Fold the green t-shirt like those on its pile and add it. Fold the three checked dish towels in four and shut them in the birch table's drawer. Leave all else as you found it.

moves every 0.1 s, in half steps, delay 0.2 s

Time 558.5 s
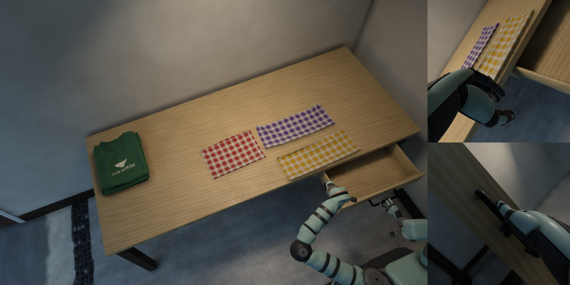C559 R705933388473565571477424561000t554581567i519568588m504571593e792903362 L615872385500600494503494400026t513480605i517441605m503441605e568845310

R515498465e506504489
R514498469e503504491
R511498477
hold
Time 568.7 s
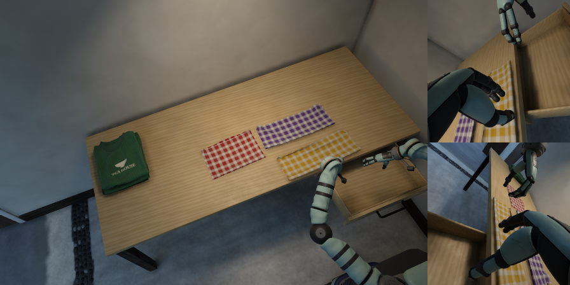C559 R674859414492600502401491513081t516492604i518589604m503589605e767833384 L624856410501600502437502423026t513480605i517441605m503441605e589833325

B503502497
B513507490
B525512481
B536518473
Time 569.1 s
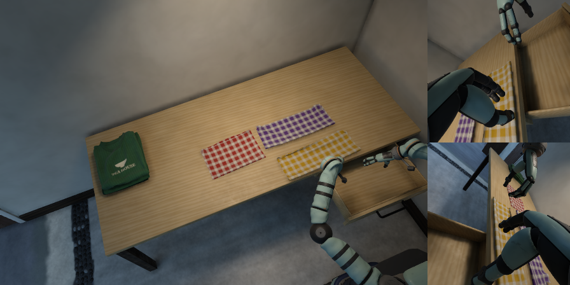C559 R675859415491600502401491514081t513490603i518589604m503590605e766833385 L625855411501600502436502423026t513480605i517441605m503441605e587833328

B544522467
B550524463
B553525461
B551525461
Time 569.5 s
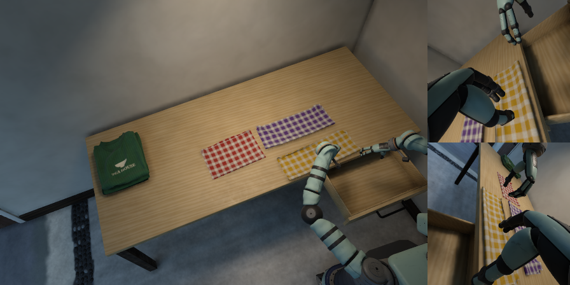C559 R673860432492600502403492523081t513490603i518589604m503590605e762833393 L623856434502600501429502430026t513480605i517441605m503441605e580833353

B546523465
B539519471
B529514478
B517508487
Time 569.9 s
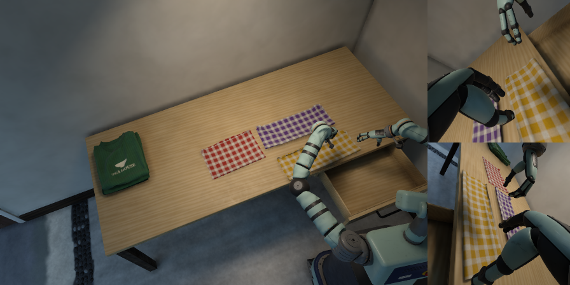C559 R675860450492600503406492534081t513490603i518589604m503590605e760833401 L625856457502600501422502438026t513480605i517441605m503441605e573833381

hold
hold
hold
hold
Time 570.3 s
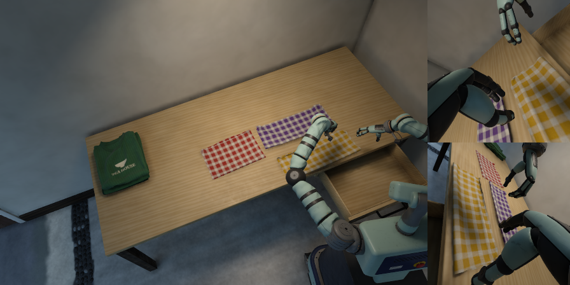C559 R676859453492600504407491536081t513490603i518589604m503590605e760832403 L627855461501600502420502440026t513480605i517441605m503441605e572833387

hold
hold
hold
hold
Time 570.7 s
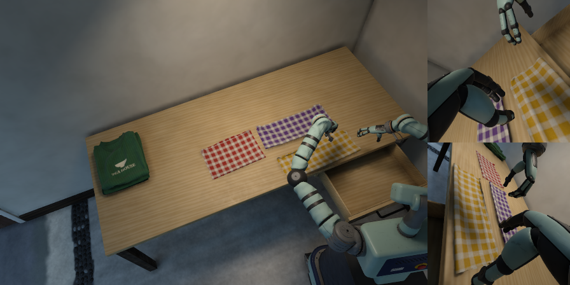C559 R676860454492600503407492536081t513490603i518589604m503590605e759833403 L627856462502600501420502440026t513480605i517441605m503441605e572833388

hold
hold
hold
hold
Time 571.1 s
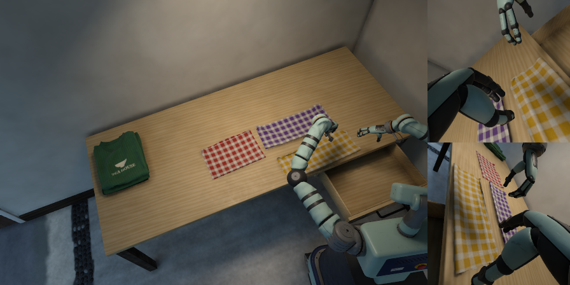C559 R676859454492600504407491536081t513490603i518589604m503590605e759833403 L627856461501600502420502440026t513480605i517441605m503441605e572833387

hold
hold
hold
hold
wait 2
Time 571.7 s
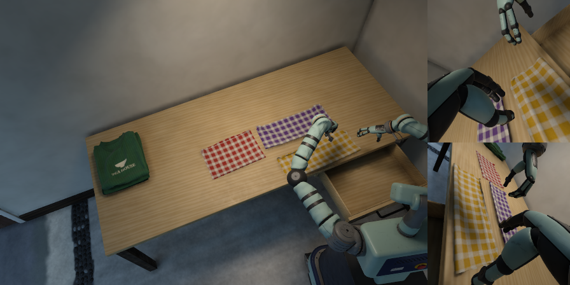C559 R676859454492600504407491536081t513490603i518589604m503590605e759833403 L627856462501600501420502440026t513480605i517441605m503441605e572833387

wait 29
R465506485500488500500t500508502i500497501m500496501 L487512502500504500500t500503500i500498500m500497500
R429518472500478497500t500514501i500492501m500491500 L476530504500508500500t500508500i500492500m500492500
R418522469500474497500t500516501i500488501m500488500 L472536509500510500500t500510500i500490500m500490500
R422522471500474497500t500512500m500489500 L472534509500510500500t500508500
R428522474500474497500t500505500i500495498m500488500 L476532504500508500500
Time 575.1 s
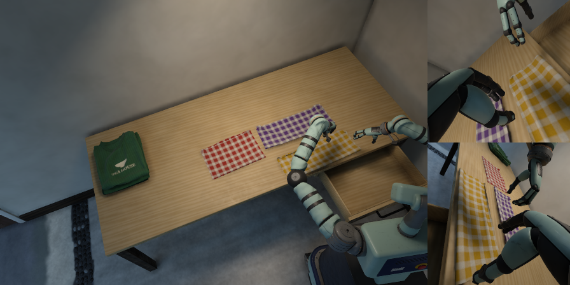C559 R667862450493600503404493525071t513499605i517582606m503583605e751835407 L624860463502600501418502443036t513485605i517436606m503436605e572836387

R432522475500474497500t500504500i500494499m500495500 L480532503500508500500
R438524478500474497500t500502500i500497500m500495500 L482530504500508500500
R442524479499474499500i501500500m500499500 L483530503501508501500
R446524483499476499500t500506500i500498500m500498500 L487532502501510501500
